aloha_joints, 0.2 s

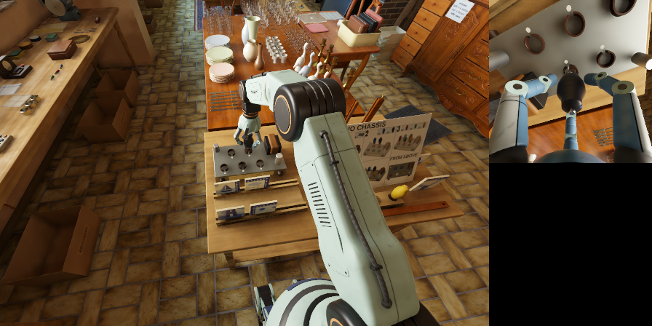R joints -8 52 64 0 56 -30, 623 99 123, 0 2 -100, 78 62 1, 48, tips 0 -31 146, 28 16 146, -28 17 146. Torso joints 288. Base. Camera 44 200 769, 58 -8 -81, -14 -99 0
[-0.146, 0.914, 1.116, 0.000, 0.984, -0.525, 0.34, 0.000, -0.031, 0.146, 0.028, 0.016, 0.146, -0.028, 0.017, 0.146, 0.288, 0.000, 0.000, 0.000]

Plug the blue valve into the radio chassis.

[-0.146, 0.912, 1.116, 0.000, 0.986, -0.525, 0.36, 0.000, -0.034, 0.146, 0.029, 0.017, 0.146, -0.030, 0.017, 0.146, 0.288, 0.000, 0.000, 0.000]
